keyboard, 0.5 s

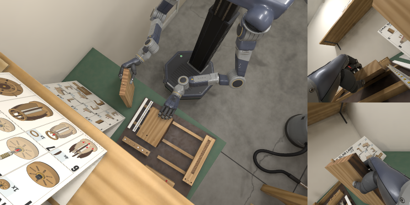R -149 1035 374, -11 32 -94, -99 -7 9, 22, tips 15 25 125, 21 63 125, 4 62 125, -14 61 122, -28 59 109. L 49 1158 205, -43 55 -72, 28 83 48, 23, tips 15 -23 123, 26 -61 125, 5 -61 124, -12 -61 121, -28 -61 109. Base. Camera 2103, 0 97 24, 100 0 0

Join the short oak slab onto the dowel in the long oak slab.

R> x15 L> a19 r49 s33 i13 l8 x16 thumb 1 -1 -1 index 0 -4 2 middle 0 -2 1
